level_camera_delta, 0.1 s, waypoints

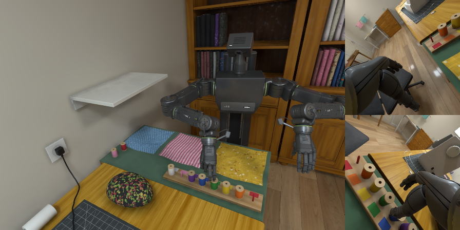R 113 571 579, 0 100 0, -18 0 -98, 55, tips 13 5 105, 20 73 105, 5 73 106, -9 34 55, -18 33 50. L 455 549 587, 0 100 0, 28 0 96, 81, tips 13 10 103, 18 -89 104, 3 -90 105, -11 -90 102, -24 -88 86. Base. Camera 673, -4 45 89, 100 9 0

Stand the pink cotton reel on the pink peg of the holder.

R461500522501507500500t500500500i500499501m500500500r500500500l501500499 L500500500500500500500 B500500501
